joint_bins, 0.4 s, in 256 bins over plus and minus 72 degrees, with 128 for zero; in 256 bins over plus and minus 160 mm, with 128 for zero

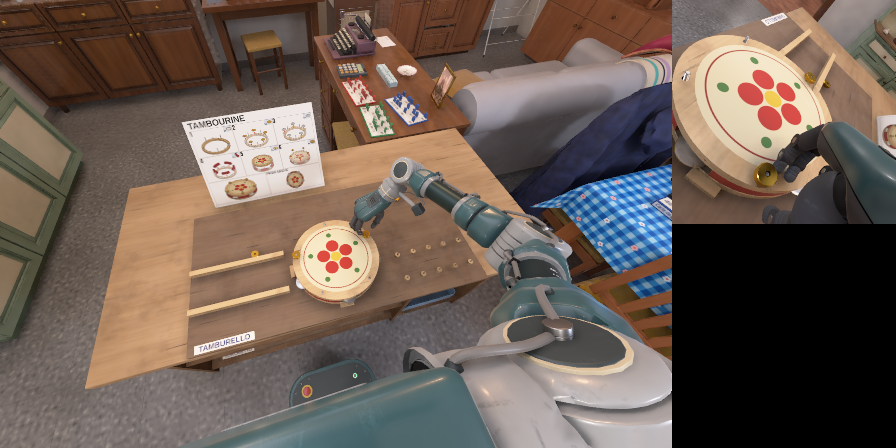R joints 36 45 -48 71 95 -73 -90, 500 -228 80, 0 0 -100, -8 100 0, 30, tips 15 24 124, 24 70 126, 7 69 125, -10 40 66, -21 39 60. Torso joints 855. Base. Camera 122 -23 762, 52 -14 -84, -27 -96 0

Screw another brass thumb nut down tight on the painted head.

150 108 108 100 113 87 57 54 128 128 128 127 128 128 128 128 128 128 128 128 128 128 128 128 128 128 128
